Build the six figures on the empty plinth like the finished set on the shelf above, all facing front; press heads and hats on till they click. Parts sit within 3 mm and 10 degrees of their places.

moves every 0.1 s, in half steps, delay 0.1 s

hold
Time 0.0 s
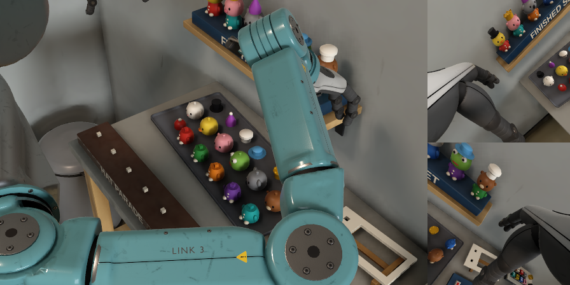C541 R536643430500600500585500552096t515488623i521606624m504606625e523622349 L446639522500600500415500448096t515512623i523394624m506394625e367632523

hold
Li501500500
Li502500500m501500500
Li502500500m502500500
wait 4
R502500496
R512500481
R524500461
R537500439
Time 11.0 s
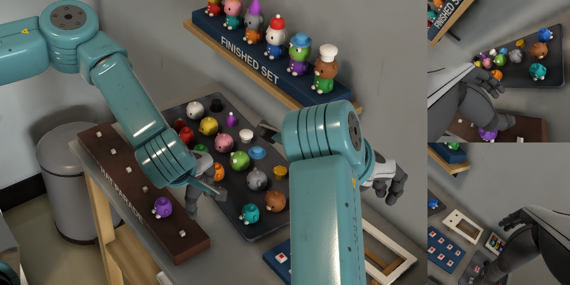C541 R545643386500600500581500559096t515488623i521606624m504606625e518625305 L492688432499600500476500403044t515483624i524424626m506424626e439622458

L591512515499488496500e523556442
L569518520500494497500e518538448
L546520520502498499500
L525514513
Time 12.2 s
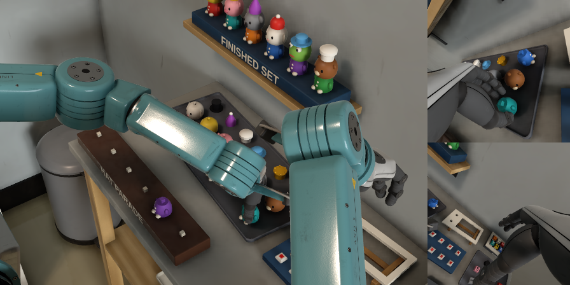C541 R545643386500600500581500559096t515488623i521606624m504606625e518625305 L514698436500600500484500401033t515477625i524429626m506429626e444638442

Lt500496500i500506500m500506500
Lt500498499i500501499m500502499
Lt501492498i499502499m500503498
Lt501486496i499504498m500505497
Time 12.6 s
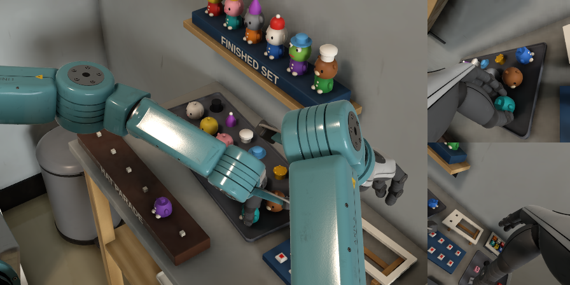C541 R545643386500600500581500559096t515488623i521606624m504606625e518625305 L514699436500600500484500401028t515476625i524433625m506433626e444639441

Lt501486497i499506499
Lm500506498
L497496500
L477482500
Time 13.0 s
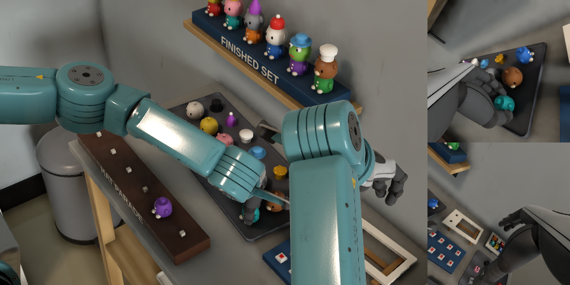C541 R545643386500600500581500559096t515488623i521606624m504606625e518625305 L514699436500600500484500401026t515474624i524433625m507433625e444639442

L454468506
L429462520
L413466532498502501500e455476596
L406470543e448462596
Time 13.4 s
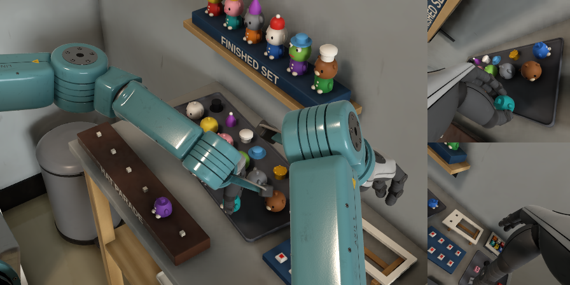C541 R545643386500600500581500559096t515488623i521606624m504606625e518625305 L503693439501600500484500401026t515474624i524433626m507433625e440637453

L404476549e444450587
L405480554500502503500e439444581
L406484555e436434570
L407488557e429440565
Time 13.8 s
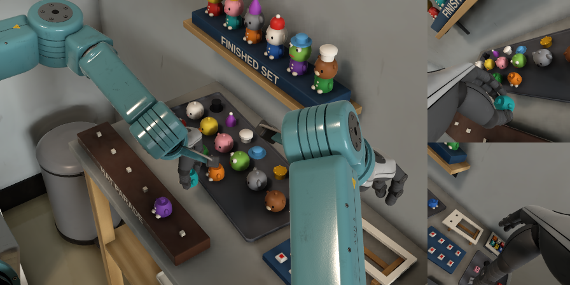C541 R545643386500600500581500559096t515488623i521606624m504606625e518625305 L483688449501600500482500402026t515474624i524433626m507433625e428627472

L407486557498502501500e421460559
L406490558e410480557
L409492559e405488551
L412494559501502502500e400492545
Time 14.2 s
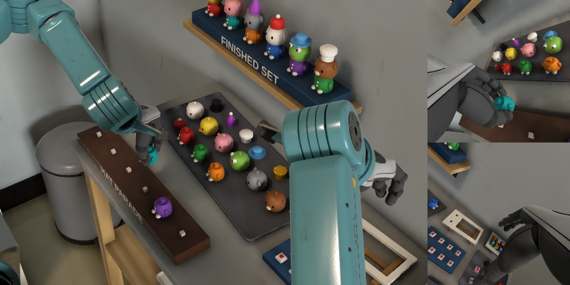C541 R545643386500600500581500559096t515488623i521606624m504606625e518625305 L463686461501600499481500402026t515474624i524433626m507433625e411618485

L417496557e400494537
L432500546e416496525
L452504533
L475502517
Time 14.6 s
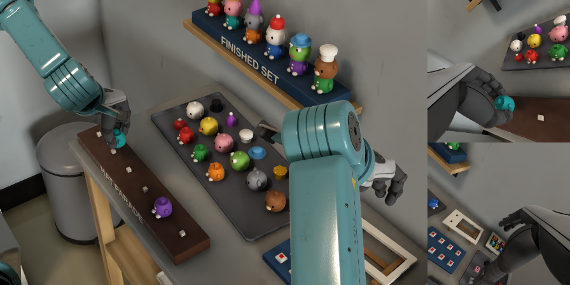C541 R545643386500600500581500559096t515488623i521606624m504606625e518625305 L447685472501600500480500402026t515474624i524433626m507433625e390617494

hold
hold
L500500500
L500502500
L500516500500498500500
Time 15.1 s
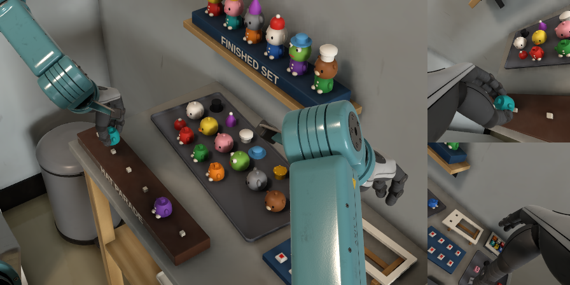C541 R545643386500600500581500559096t515488623i521606624m504606625e518625305 L445685474500600500480500402026t515474624i524433626m507433625e386617494

L501528502
L500532500
L500528500
L499524498
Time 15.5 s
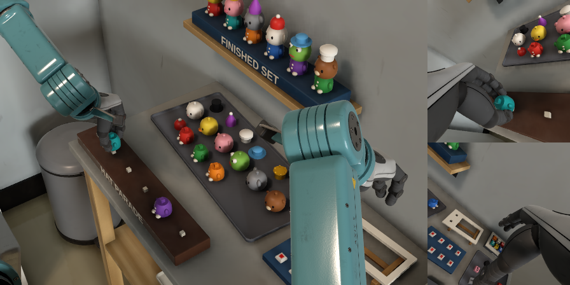C541 R545643386500600500581500559096t515488623i521606624m504606625e518625305 L445689474500600500481500402026t515474624i524433626m507433625e387620494

L500518500
L500512500
hold
hold
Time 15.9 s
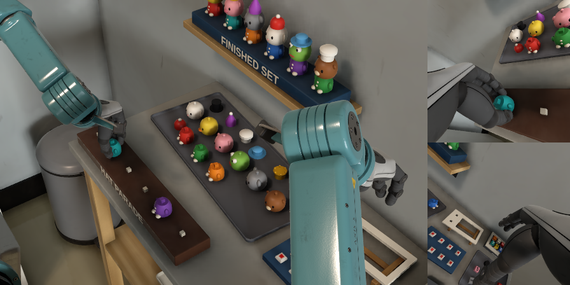C541 R545643386500600500581500559096t515488623i521606624m504606625e518625305 L444693474500600500481500402026t515474624i524433625m507433625e388622494

Lt501490498i499505499m500505499
L500502500t500497500i500502500m500502500
Lt500501500i500499500m500499500
L500502500t500501500i500499500m500499500
Lt500501500i500498500m500498500
Lt500502500i500497500m500497500
Lt500506500i500494500m500494500
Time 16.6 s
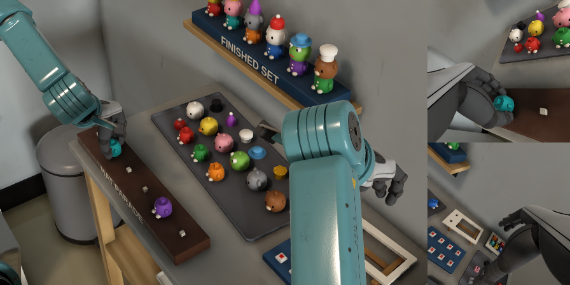C541 R545643386500600500581500559096t515488623i521606624m504606625e518625305 L445694474500600500481500402030t515476625i524431626m507431626e388622494

L504498499t500510500i500490500m500490500
L525488496
L549480492
L574478488e562486482
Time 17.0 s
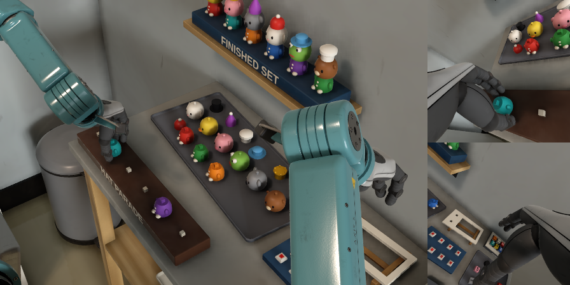C541 R545643386500600500581500559096t515488623i521606624m504606625e518625305 L447693473500600500481500402048t515485625i524422626m507422626e390622494

L591480487500502500500e576484474
L600484485500504500500e578488470
L601488487e575496467
L603490488500502500500e572500462
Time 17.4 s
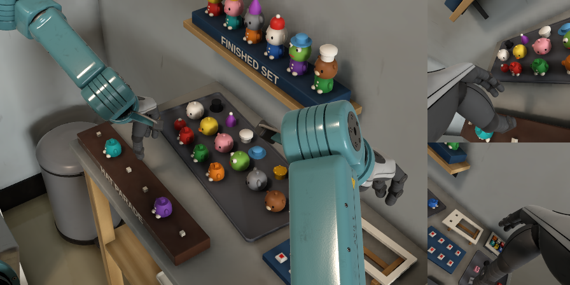C541 R545643386500600500581500559096t515488623i521606624m504606625e518625305 L465689471500600500479500402051t515486625i524421626m507420626e405619489

L601492490500504500500e568502457
L602496491e567506453
L603500496500504497500e565510450
L600508501e562518446
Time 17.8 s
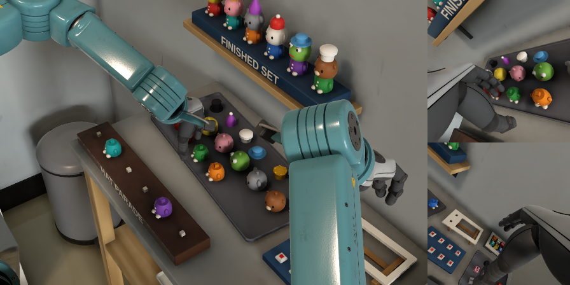C541 R545643386500600500581500559096t515488623i521606624m504606625e518625305 L487687468499600500478499403051t515486625i524421626m507420626e420620479

L592512507e555520444
L571518513
L551518516
L526512510
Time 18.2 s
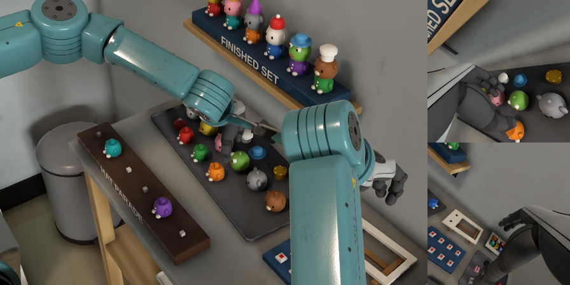C541 R545643386500600500581500559096t515488623i521606624m504606625e518625305 L506689469499600499477499403051t515486625i524421626m507420626e432624468

L508504504
hold
hold
hold
